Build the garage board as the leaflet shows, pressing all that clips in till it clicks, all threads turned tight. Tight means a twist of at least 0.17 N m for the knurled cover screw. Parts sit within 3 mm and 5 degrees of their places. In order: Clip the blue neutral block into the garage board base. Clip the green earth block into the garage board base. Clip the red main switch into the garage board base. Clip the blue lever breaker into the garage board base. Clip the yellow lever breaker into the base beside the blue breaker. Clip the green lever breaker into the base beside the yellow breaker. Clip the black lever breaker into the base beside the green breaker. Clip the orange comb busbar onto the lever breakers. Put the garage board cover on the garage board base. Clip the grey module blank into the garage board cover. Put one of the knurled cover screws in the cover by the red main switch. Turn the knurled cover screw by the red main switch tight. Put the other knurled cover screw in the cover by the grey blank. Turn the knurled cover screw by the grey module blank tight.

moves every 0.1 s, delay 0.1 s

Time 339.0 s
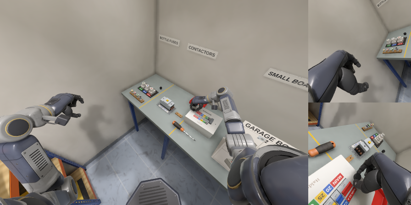C547 R578656376498600503421497561007t514531624i515562625m506543571r490540563l479539556e589616284 L415594328500592539500539408032t515485624i515422626m507456574r490460566l478461559e417626252

R499500499500548500500m500500497r500500497l500501498
R499500500500546500500
R498501500500544500500m500500497r500501497l500500498
R498500500500543500500
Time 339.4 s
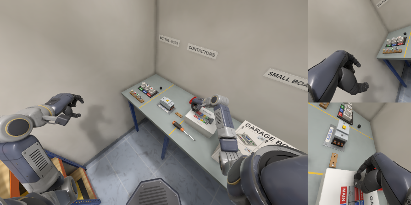C547 R578656377500600503479497598007t514531624i515561625m506544568r490540560l479540554e580626275 L415594328500592539500539408032t515485625i515422626m507456574r490460566l478461559e417626252

R498500500500543500500t504520494m500500497r500501498l500501498
R498500500499543499500
R498500499499543499500t505520493m500501498r500501499l500501499e490497516
R498501499500546500500
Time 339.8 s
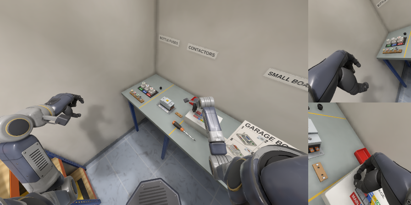C547 R577656377502600502542497591007t513531624i515562625m506544565r490541557l478541552e573628277 L415594328500592539500539408032t515485624i515422626m507456574r490460566l478461559e417626252

R498501499500548500500
R497500500499550500500m500501499r499501499l500500499
R497500500498551500500
R497500500498551500500
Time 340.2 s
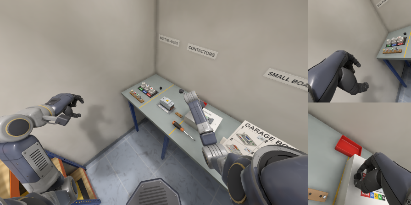C547 R577657377503600502588497548007t513531624i515562625m506545563r490542557l478542551e568624288 L415594328500592539500539408032t515485624i515422626m507456574r490460566l478461559e417626252

R497499500499549500500
R498499500499544500500
R498499499499536500500
R497499499499521500500t506519494r500501500
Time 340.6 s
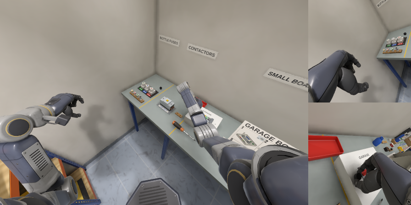C547 R578657377503600499598497478007t513532624i515562625m506546563r490542556l478541551e560611306 L415594328500592539500539408032t515485625i515422626m507456574r490460566l478461559e417626252

R497499499499508501500
hold
hold
R499497498t503515496i502485495
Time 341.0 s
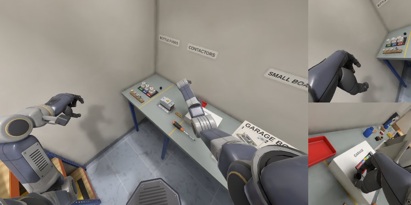C547 R578657377503600498591496460007t515531624i515562626m506546563r490543556l478541551e557606311 L415594328500592539500539408032t515485625i515422626m507456574r490460566l478461559e417626252

R500496497499498501500t501505499i501495499
R500496498499489501500t499499500i500501500e508508492
R500496498500478500500t499498500i500502500
R500496498500465500500t499497499i500503499
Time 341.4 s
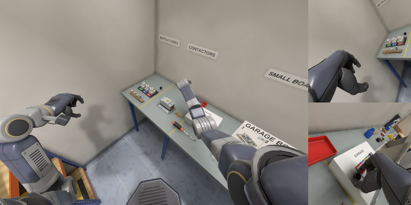C547 R578656376503600497594497466009t516530625i515563626m506546563r490543556l478541551e559608308 L416594328500592538500538408032t515485625i515422626m507456574r490460566l478461559e417626251

R499499497500455501500
R499500498500451501500i500502500
R499500499500450500500m500500503r500500503l500499501
R500500499500450500500m500498507r500498506l501498505e517519460
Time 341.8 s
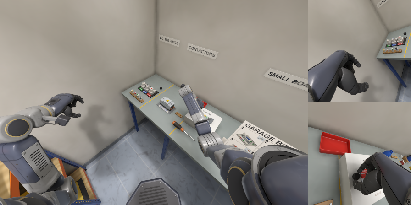C547 R578656376503600499596497527014t515527624i515566625m506546563r490543556l478541551e567621293 L416594328500592539500539408032t515485625i515422626m507456574r490460566l478461559e417626252

R500500498500450500500t500500501m500497506r500499504l501499504
R500499498501452501500m500499506r500498505l500500504
R501499499501454501500m500501504l500499504
R501499499500456500500m500501504r500498503l500499504
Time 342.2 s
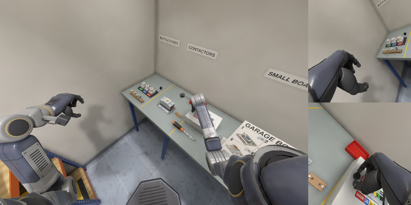C547 R577656376502600502552497585013t515527624i515567626m506543570r490542562l478540555e572627277 L415594328500592539500539408032t515485625i515422626m507456574r490460566l478461559e417626252

R501500499500457500500r500500502e519495495
R501500499500457500500r500500502l501500501
R501499499500457501500m500500501
R501499499500456501500
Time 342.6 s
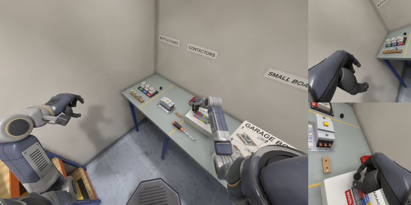C547 R577656376501600503489497599013t515527625i515567626m506544573r490540565l478539559e580626274 L415594328500592539500539408032t515485625i515422626m507456574r490460566l478461559e417626252

R501499498500454500500
R501499499500452500500
R501499499500451501500
R500499499500456501500t499498500
